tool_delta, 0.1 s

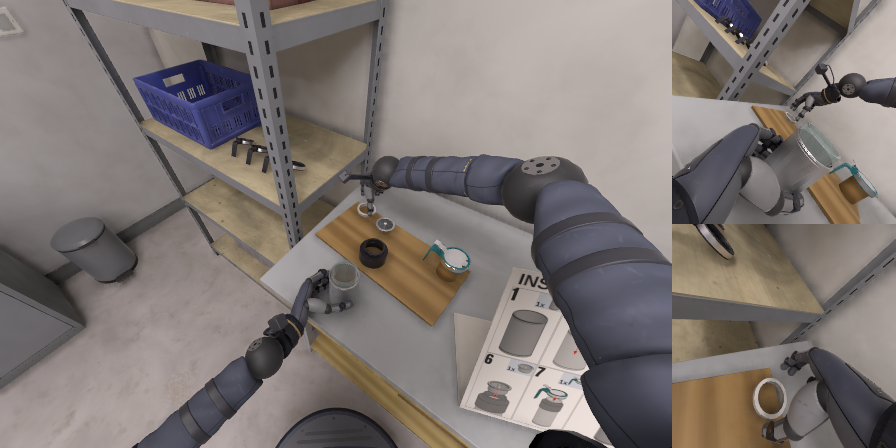R 103 563 606, 0 100 0, -5 0 100, 78, tips 15 0 124, 24 94 126, 6 93 126, -9 40 65, -21 39 59. L 13 565 300, 93 19 30, 31 0 -95, 67, tips 15 -7 124, 21 -88 126, 4 -89 125, -13 -87 122, -27 -86 109. Camera 616, 0 74 67, 100 0 0

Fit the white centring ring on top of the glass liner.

R500499516500500500501t500500500i500500500m500500500l500500499 L500500500500500500485t500496500i500501500m500501500r500501500l500500500
